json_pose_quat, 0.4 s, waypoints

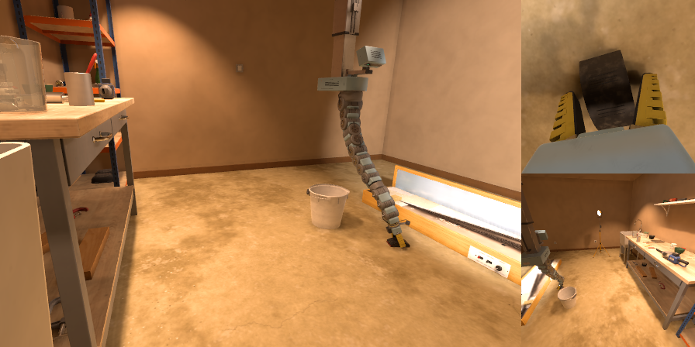R 606 54 15, 19 34 -92, 88 -48 0, 92. Base. Camera 1631 -1503 929, -85 45 -27, 46 89 2
{"arm": {"position": [0.606, 0.054, 0.015], "rotation": [0.102, -0.842, -0.501, -0.171], "gripper": 0.092}, "base": [0.000, 0.000, 0.000]}

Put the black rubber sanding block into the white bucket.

{"arm": {"gripper": 0.039}}
